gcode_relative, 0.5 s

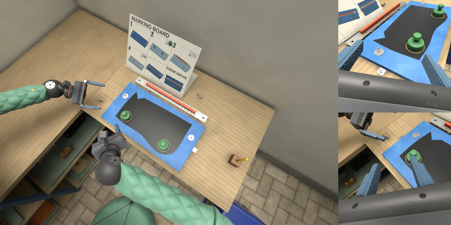R 583 321 203, 32 76 -57, 92 -39 0, 55. L 658 536 115, 60 -73 -33, -80 -54 -25, 110. Camera 647 24 820, 24 25 -94, 67 -74 -2

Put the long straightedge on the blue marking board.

T2 G91 G1 X69.2 Y-39.6 Z-15.5 A-1.0 B2.2 C-8.1 S110.0
